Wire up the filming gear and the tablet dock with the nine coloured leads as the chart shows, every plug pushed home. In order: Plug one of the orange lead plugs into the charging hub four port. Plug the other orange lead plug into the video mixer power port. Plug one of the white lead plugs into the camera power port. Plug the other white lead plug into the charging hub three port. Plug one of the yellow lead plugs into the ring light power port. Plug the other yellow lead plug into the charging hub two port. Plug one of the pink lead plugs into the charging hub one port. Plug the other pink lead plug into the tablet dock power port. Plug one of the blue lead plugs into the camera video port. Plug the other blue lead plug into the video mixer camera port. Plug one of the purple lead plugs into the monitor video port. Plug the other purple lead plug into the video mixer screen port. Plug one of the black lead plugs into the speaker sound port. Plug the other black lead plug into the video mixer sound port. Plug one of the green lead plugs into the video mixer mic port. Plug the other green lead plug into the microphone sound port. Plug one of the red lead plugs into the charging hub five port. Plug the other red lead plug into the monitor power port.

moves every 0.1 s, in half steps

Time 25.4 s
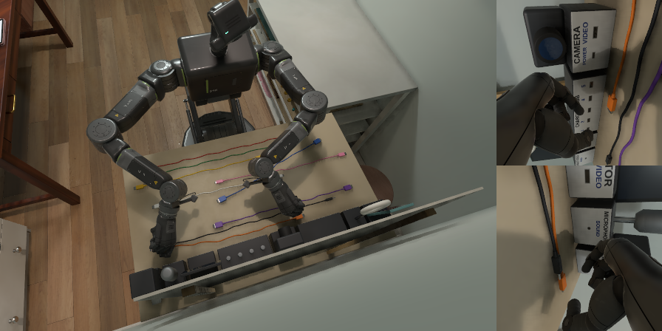C566 R428744282434568469542499409023t517520607i517573608m506544574r490541566l478539559e387700366 L554735314577563506492501600013t515473624i515434625m506456574r490460566l479461560e567693395

Rt500505500i501495500
Rt501506500i501495500
Rt499498500i500497499
Rt500506497i501490496m500500497r500500498l500501498
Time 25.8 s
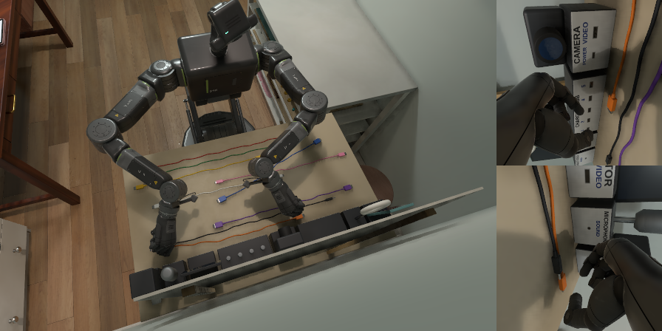C566 R428744282434568469542499409015t517525607i517566607m506544574r490541566l478539559e387700366 L554735314577563506492501600013t515473624i515434625m506456574r490460566l479461560e567693395

Rt500501500i500499500m499500500r500500501l501500500
Rt501503500m500500501
Rt500504499i500497500m500500501r499500500l501500500
Rt500500501i500502501m500500501r500499500l500500501
